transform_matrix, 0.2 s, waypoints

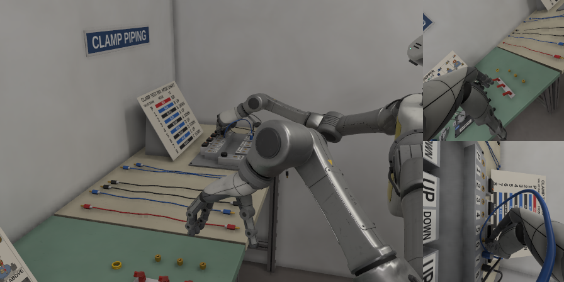R 868 -445 929, 51 -50 -70, 71 71 1, 0, tips 17 40 134, 18 62 135, 7 49 67, -12 46 60. L 403 529 1052, 0 0 -100, -100 0 0, 104, tips 9 10 133, 25 -112 135, 7 -113 135, -11 -113 131. Base. Camera 120 1146 1469, 43 -85 -32, -89 -45 -1
right matrix: -0.494 0.707 0.507 0.868 0.502 0.707 -0.497 -0.445 -0.710 0.009 -0.704 0.929; gripper: 0.000; thumb: 0.017 0.040 0.134; index: 0.018 0.062 0.135; middle: 0.007 0.049 0.067; ring: -0.012 0.046 0.060
left matrix: 0.000 -1.000 -0.002 0.403 -1.000 0.000 -0.001 0.529 0.001 0.002 -1.000 1.052; gripper: 0.104; thumb: 0.009 0.010 0.133; index: 0.025 -0.112 0.135; middle: 0.007 -0.113 0.135; ring: -0.011 -0.113 0.131
base: 0.000 0.000 0.000

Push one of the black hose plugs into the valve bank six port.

right matrix: -0.495 0.707 0.505 0.868 0.502 0.707 -0.497 -0.445 -0.709 0.007 -0.706 0.926; thumb: 0.021 0.075 0.117; index: 0.024 0.030 0.117; middle: 0.007 0.049 0.068; ring: -0.011 0.047 0.060
left matrix: 0.000 -1.000 -0.002 0.403 -1.000 0.000 -0.002 0.529 0.002 0.002 -1.000 1.052
